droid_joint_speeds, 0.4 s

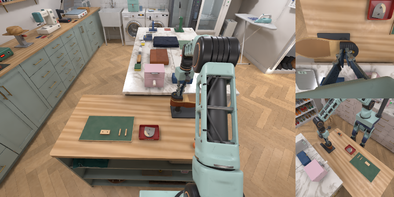R joints 5 49 -1 69 1 62 158, 647 -66 200, 0 0 -100, -26 96 0, 8. Torso joints 445. Base. Camera 3 137 766, 72 1 -70, 2 -100 0

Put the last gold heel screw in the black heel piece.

[-0.01, 0.01, 0.00, -0.01, 0.00, 0.00, 0.01, 0.86, 0.000, 0.000, 0.000, 0.000]
